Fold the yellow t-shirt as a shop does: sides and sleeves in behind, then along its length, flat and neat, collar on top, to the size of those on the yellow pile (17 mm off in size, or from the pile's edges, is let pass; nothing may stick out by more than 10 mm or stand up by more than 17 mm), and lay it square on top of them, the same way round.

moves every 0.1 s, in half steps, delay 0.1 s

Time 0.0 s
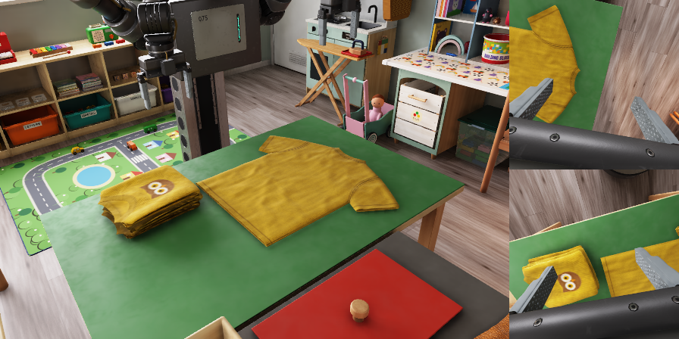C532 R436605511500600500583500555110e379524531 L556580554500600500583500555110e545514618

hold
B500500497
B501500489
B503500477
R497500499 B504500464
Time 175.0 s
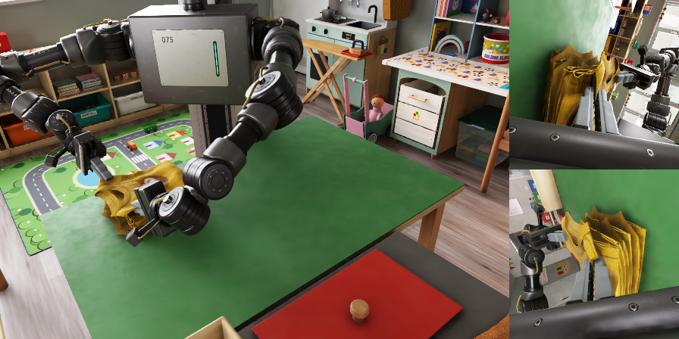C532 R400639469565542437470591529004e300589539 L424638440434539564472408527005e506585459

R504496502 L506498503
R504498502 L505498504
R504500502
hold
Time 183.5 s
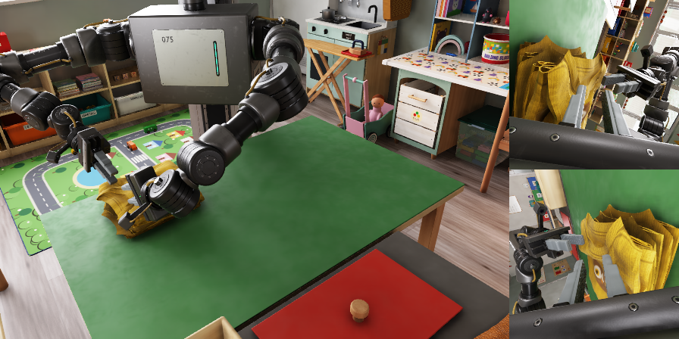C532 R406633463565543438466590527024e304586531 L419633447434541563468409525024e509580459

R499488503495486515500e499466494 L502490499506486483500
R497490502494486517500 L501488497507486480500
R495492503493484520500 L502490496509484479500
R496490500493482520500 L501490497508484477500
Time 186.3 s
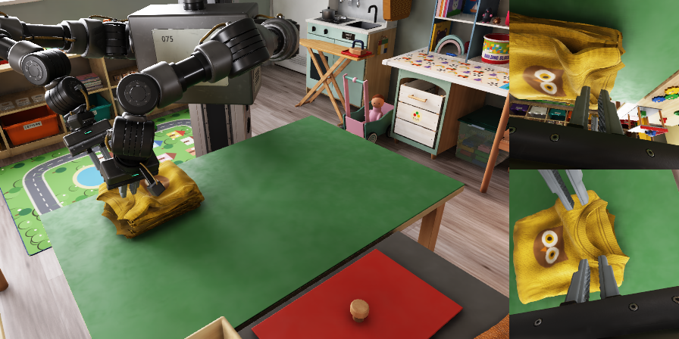C532 R404633463539585464420513441013e323552510 L419632445467585541419497441013e488558464

R500504500496492509500 L500504500505492488500
R500502500497494506500
L500502500501498497500
hold
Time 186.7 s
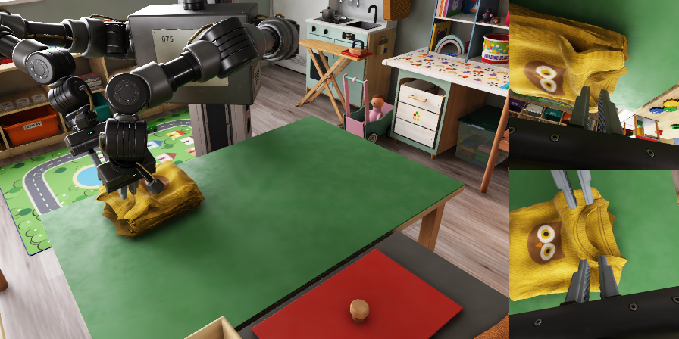C532 R404633463536586464423505436013e326550508 L419633445472586542423505437013e483558466

hold
hold
R500504500 L500502500
R501508502 L501506502
R501512502 L501510502
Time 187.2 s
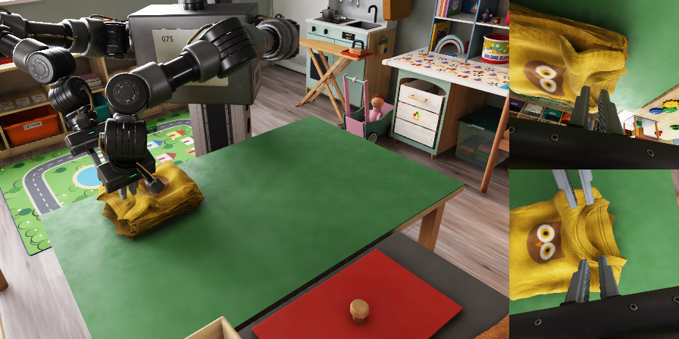C532 R404633463535586464423505436013e326550508 L419633446472586542423505437013e483558466

R502514499 L501514502
R500516500 L500516500
R500518500 L500518500500498500500
R498518501 L500518500
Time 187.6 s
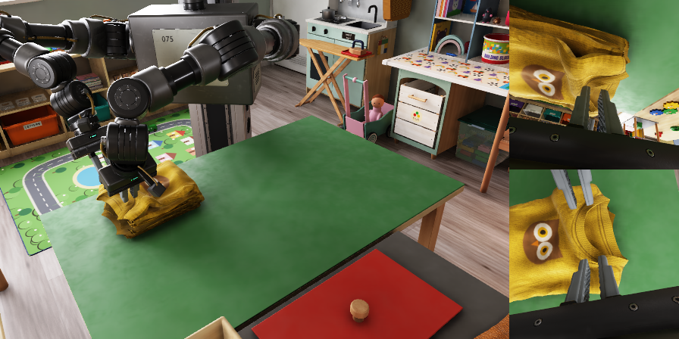C532 R404636463536586464423505436013e326552507 L419636446472586542423505437013e483560466

R500518500 L502518499
R500518500 L502518499
R501520502 L499518498
R499518503 L499518498
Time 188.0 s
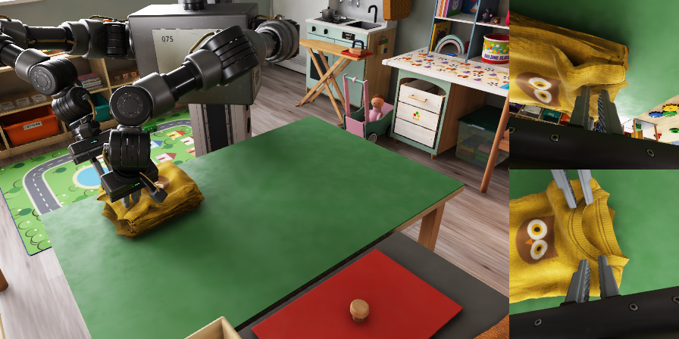C532 R404640463535586464423505436013e326555506 L419640445471586541423505436013e483562465

R499516503 L498516497
R498512501 L499512498
R500510500 L499510498
R501506502 L502506499
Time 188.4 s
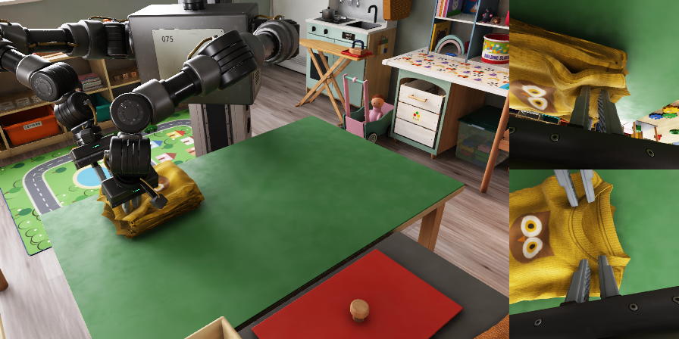C532 R404643463536586464423505436013e325558506 L419643445471586541423505436013e482564465

R505504504503500501505 L504502502500500500505
R506502506 L505500504
R506500503500500500511 L507500505500500500511
R506498503 L507500505
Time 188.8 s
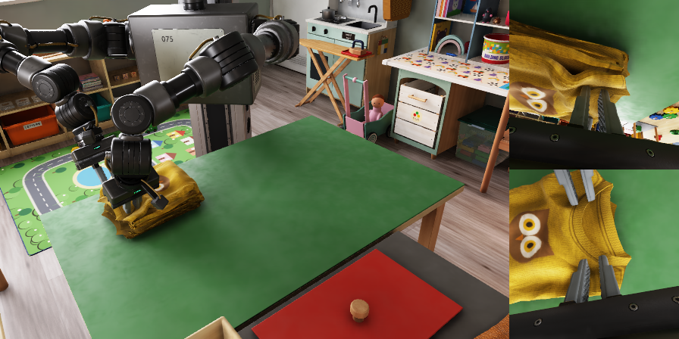C532 R405644464535587465423505436024e326558505 L419643445471586541423505436021e483565465

R506498506500500500506 L506500506500500500506
R507500508 L506500506
R507500505500500500507 L507500505500500500507
R507500505 L507500505
